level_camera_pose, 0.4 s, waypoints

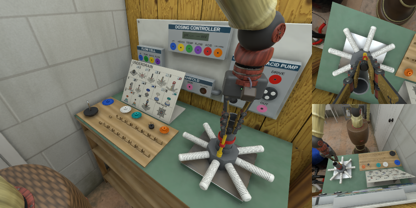R 224 331 349, 1 100 0, -95 1 32, 20. Base. Camera 571, -2 56 83, 100 3 0
R556583337501600500405501532020 B500500500

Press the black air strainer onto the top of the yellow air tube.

R556584339501600500405501530012
